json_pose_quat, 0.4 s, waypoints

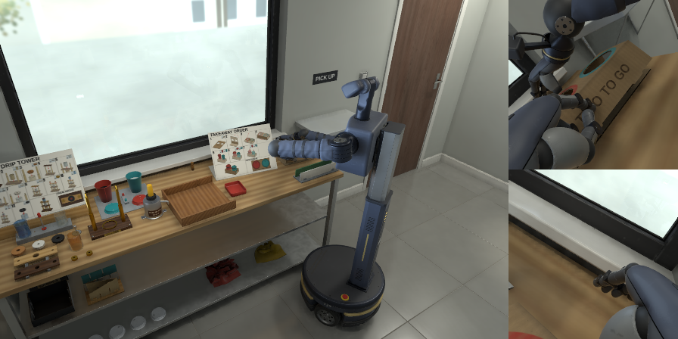R 666 -303 854, 35 18 -92, 91 -27 30, 96, tips 15 -11 123, 21 105 124, 4 106 126, -12 107 121, -28 104 103. L 482 -149 858, 5 -32 -95, -39 87 -31, 0, tips 33 -78 94, 29 -108 122, 6 -40 64, -10 -37 59, -22 -38 54. Base. Camera -381 1742 2041, 45 -73 -51, -85 -53 1
{"right": {"position": [0.666, -0.303, 0.854], "rotation": [0.040, 0.774, 0.601, 0.197], "gripper": 0.096, "thumb": [0.015, -0.011, 0.123], "index": [0.021, 0.105, 0.124], "middle": [0.004, 0.106, 0.126], "ring": [-0.012, 0.107, 0.121], "little": [-0.028, 0.104, 0.103]}, "left": {"position": [0.482, -0.149, 0.858], "rotation": [0.009, 0.201, -0.966, 0.162], "gripper": 0.000, "thumb": [0.033, -0.078, 0.094], "index": [0.029, -0.108, 0.122], "middle": [0.006, -0.040, 0.064], "ring": [-0.010, -0.037, 0.059], "little": [-0.022, -0.038, 0.054]}, "base": [0.000, 0.000, 0.000]}

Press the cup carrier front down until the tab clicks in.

{"right": {"position": [0.666, -0.303, 0.853], "thumb": [0.016, -0.013, 0.123], "index": [0.021, 0.106, 0.124], "ring": [-0.012, 0.106, 0.122]}, "left": {"position": [0.482, -0.150, 0.856], "rotation": [0.008, 0.203, -0.966, 0.161], "thumb": [0.033, -0.077, 0.095], "index": [0.028, -0.109, 0.121], "ring": [-0.010, -0.038, 0.058]}}
